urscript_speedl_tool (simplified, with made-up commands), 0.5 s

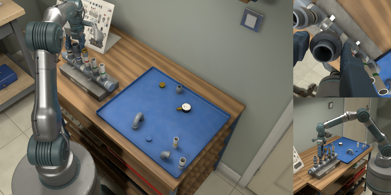R -326 1006 1135, -1 100 0, 97 1 -24, 62. Base. Camera 1209, 1 78 63, 100 -1 0

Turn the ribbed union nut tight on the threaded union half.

speedl(in_tool([-0.001, -0.003, -0.003, 0.00, 0.00, 0.02]), a=5)
rq_move(100)
set_base([0.000, 0.000, 0.000])
